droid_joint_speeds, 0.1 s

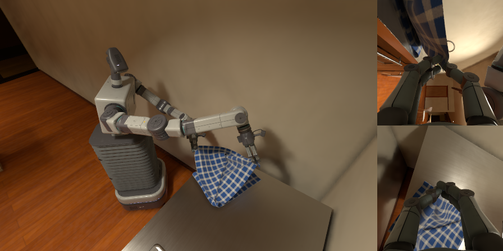R joints 109 35 -78 28 -129 80 -76, 812 -574 1076, 32 -50 -81, -45 -83 34, 0, tips 0 -5 146, 12 1 146, -12 9 148. L joints 59 -12 -60 75 95 -28 126, 534 -398 1000, 1 -100 3, -1 3 100, 0, tips 0 10 147, 12 -5 147, -12 -5 147. Torso joints 202. Camera 480 -1094 1747, 3 77 -63, 99 -8 -6

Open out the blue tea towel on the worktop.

[-0.03, -0.23, -0.28, -0.45, 0.27, -0.22, -0.11, 1.00, 0.000, 0.000, 0.000, 0.000, 0.000, 0.000, 0.000, 0.000, 0.000, -0.08, -0.08, 0.11, -0.20, 0.09, -0.11, -0.16, 1.00, 0.000, 0.000, 0.000, 0.000, 0.000, 0.000, 0.000, 0.000, 0.000, 0.050]
